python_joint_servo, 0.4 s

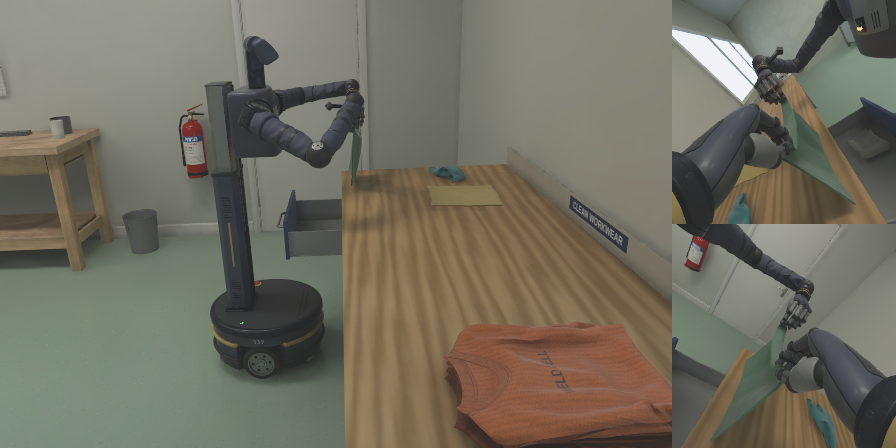R joints 64 36 -50 112 105 -61 -25, 433 11 1074, -2 44 -90, -2 90 44, 0, tips 16 43 123, 22 57 126, 4 56 126, -12 50 122, -28 52 109. L joints 76 78 -67 107 145 -69 -66, 425 237 1071, 1 -43 -90, -3 90 -43, 0, tips 16 -47 121, 21 -56 124, 4 -55 125, -12 -52 122, -27 -55 110. Torso joints 665. Base. Camera 479 -2319 1490, -5 94 -34, 100 4 -4
right.servo_j([1.121, 0.635, -0.876, 1.962, 1.826, -1.071, -0.444])
right.gripper.move(0.000)
right.move_thumb(0.016, 0.043, 0.123)
right.move_index(0.022, 0.057, 0.126)
right.move_middle(0.004, 0.056, 0.126)
right.move_ring(-0.012, 0.050, 0.122)
right.move_little(-0.028, 0.052, 0.109)
left.servo_j([1.328, 1.358, -1.178, 1.864, 2.536, -1.202, -1.153])
left.gripper.move(0.000)
left.move_thumb(0.016, -0.047, 0.121)
left.move_index(0.021, -0.056, 0.124)
left.move_middle(0.004, -0.055, 0.125)
left.move_ring(-0.012, -0.052, 0.122)
left.move_little(-0.027, -0.055, 0.110)
torso.move(0.665)
base.move(0.000, 0.000, 0.000)

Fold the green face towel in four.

right.servo_j([1.087, 0.613, -0.892, 1.886, 1.815, -1.077, -0.536])
right.move_thumb(0.017, 0.055, 0.118)
right.move_index(0.021, 0.048, 0.122)
right.move_middle(0.004, 0.051, 0.123)
right.move_ring(-0.012, 0.051, 0.122)
left.servo_j([1.287, 1.304, -1.194, 1.794, 2.506, -1.198, -1.210])
left.move_thumb(0.017, -0.054, 0.118)
left.move_index(0.020, -0.050, 0.122)
left.move_middle(0.004, -0.052, 0.123)
